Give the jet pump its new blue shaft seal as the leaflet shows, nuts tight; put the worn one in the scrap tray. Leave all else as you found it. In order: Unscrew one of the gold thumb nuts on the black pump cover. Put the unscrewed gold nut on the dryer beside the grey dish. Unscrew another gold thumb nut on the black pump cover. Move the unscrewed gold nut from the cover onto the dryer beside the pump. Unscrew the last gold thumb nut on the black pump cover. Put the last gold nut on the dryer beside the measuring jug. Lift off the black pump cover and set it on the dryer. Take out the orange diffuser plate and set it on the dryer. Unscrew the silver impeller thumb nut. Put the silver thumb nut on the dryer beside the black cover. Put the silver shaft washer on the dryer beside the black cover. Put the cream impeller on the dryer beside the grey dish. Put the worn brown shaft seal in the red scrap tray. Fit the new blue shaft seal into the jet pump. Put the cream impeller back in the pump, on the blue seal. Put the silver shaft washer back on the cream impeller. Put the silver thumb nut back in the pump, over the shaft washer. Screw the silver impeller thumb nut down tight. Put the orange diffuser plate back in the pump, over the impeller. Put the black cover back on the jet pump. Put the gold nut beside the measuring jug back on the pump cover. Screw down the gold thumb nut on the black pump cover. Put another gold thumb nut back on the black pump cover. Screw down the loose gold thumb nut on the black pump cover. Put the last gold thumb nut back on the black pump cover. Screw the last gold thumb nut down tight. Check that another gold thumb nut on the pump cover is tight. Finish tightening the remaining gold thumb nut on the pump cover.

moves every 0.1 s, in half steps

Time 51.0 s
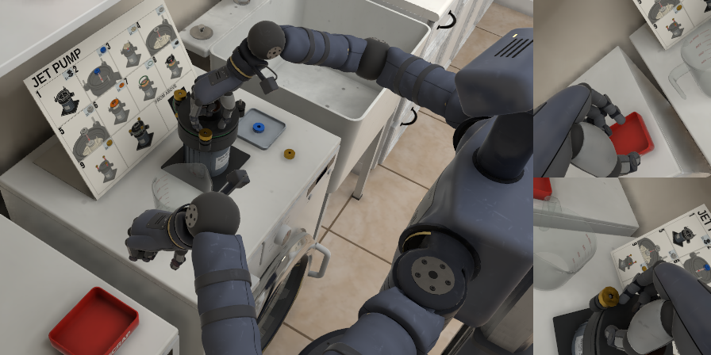C549 R494723474500600500404500473019t515524624i515571625m507544574r490540566l479539559e581705518 L478714385500600500587500451025t515481625i515425625m506457574r490460566l478461559e520686296

R515498452
R511498445i502494500
R478498454t501499500i503487499
R444498473i502488499
R449500504i500498500
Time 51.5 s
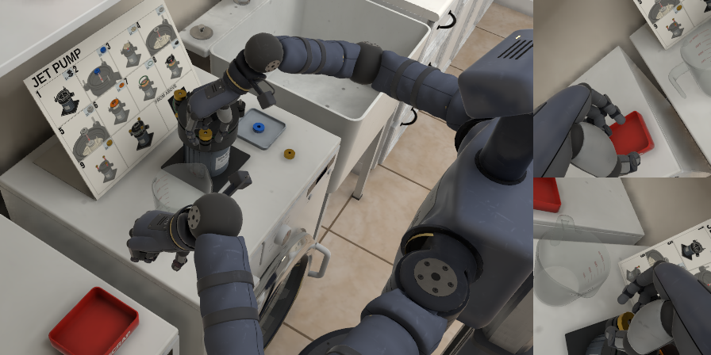C549 R492723463500600500404500473019t515523624i516570625m507544574r490540566l479539559e575704512 L479714384500600500587500451025t515481625i515425625m506457574r490460566l478461559e520686296

R474502531i499502500
R485500548
R489500555t493503500
R521502551t492508500
R554504534t491512499
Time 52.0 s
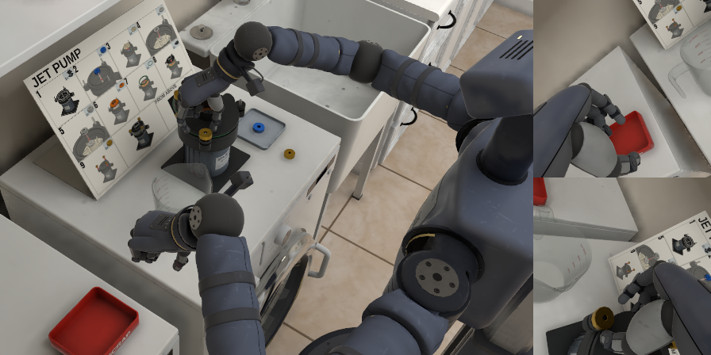C549 R489723472500600500404500473023t517520625i515571625m507544574r490540566l479539559e577704514 L479714384500600500587500451025t515481625i515425625m506457574r490460566l478461559e520686296

R552502497t497505499
R529496467t499500499
R515498452t501499500
R511500445i502494500
R480500453i503487499e468490475
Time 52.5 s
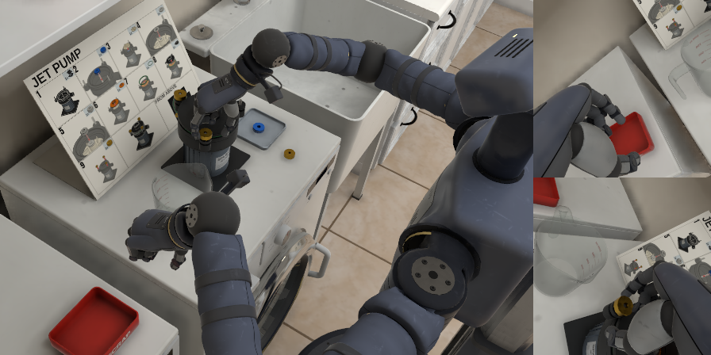C549 R496723466500600500404500474023t515523624i514579626m507544574r490540566l479539559e580706516 L478714385500600500587500451025t515481625i515425625m506457574r490460566l478461559e520686296

R444498473t500499500i502488499
R448498503i500497500
R472502532i499501500
R485500548i499503500
R489500555t493504500
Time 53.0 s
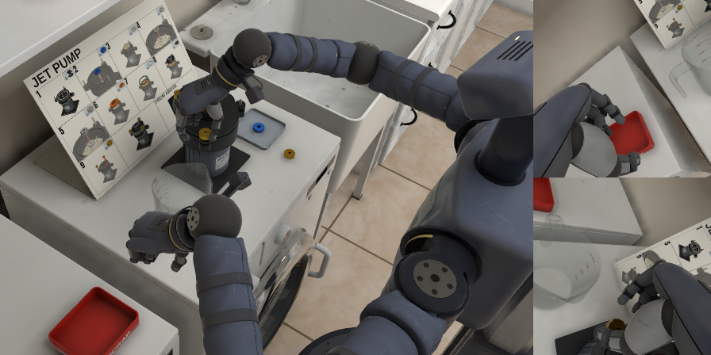C549 R487723466501600500404501473026t524515625i515570625m507544574r490540566l479539559e574704511 L479714384500600500587500451025t515481625i515425625m506457574r490460566l478461559e520686296

R521502549t492508499
R556502532t491512499
R551502498t497504499
R528498468t499500500
R515498452
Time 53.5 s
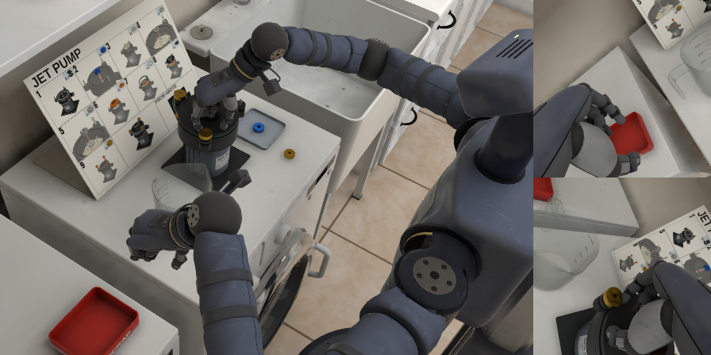C549 R495723472499600500403499474021t513524624i513577626m507544574r490540566l479539559e581706517 L479714385500600500587500451025t515481625i515425625m506457574r490460566l478461559e520686296

R511498445i502494500
R480498453t501499500i503487499
R444498473i502488499
R448500503i500498500
R472502532
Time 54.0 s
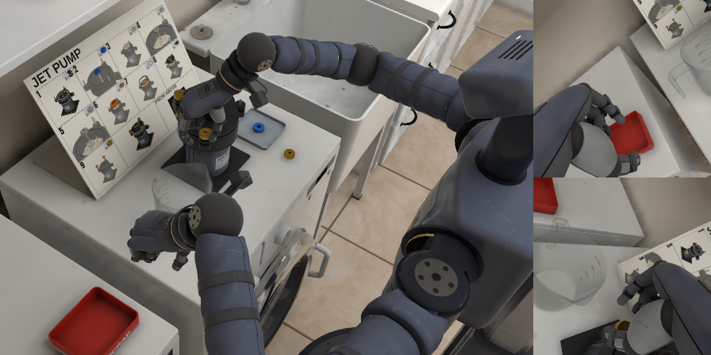C549 R488723463501600500404500473020t517521624i516568625m507544574r490540566l479539559e573704510 L479714384500600500587500451025t515481625i515425625m506457574r490460566l478461559e520686296

R485500548i499502500
R489500555t493504500
R521502551t492508500i500501500e533500532
R554504534t492512499
R552502497t497505499
